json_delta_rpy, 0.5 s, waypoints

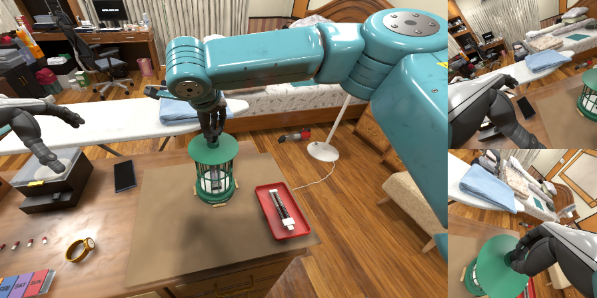R 530 -113 248, 0 1 -100, 76 -65 -1, 24, tips 14 27 124, 24 66 126, 6 65 125. L 511 181 302, 2 -39 -92, -100 -4 0, 96, tips 14 27 114, 21 -121 115, 4 -122 116. Base. Head -17 42. Camera 152 -25 538, 71 -22 -67, -30 -95 0

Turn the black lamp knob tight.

{"right": {"position": {"x": 0.6, "y": -0.5, "z": -0.6}, "rotation": {"roll": -0.8, "pitch": -0.4, "yaw": -39.2}, "grip": 0.09, "thumb": {"thumb_x": 4.1, "thumb_y": 17.0, "thumb_z": -4.5}, "index": {"index_x": -1.4, "index_y": -8.2, "index_z": -2.1}, "middle": {"middle_x": 0.5, "middle_y": -5.9, "middle_z": -1.6}}, "left": {"position": {"x": 0.6, "y": -0.1, "z": -0.6}, "thumb": {"thumb_x": 0.5, "thumb_y": 0.3, "thumb_z": -0.4}, "index": {"index_x": -0.1, "index_y": 0.9, "index_z": -0.1}, "middle": {"middle_x": 0.1, "middle_y": 0.0, "middle_z": -0.1}}, "base": {"forward": 0.0, "left": -0.1, "turn_left": 0.0}, "head": {"pan": 0.1, "tilt": 0.0}}
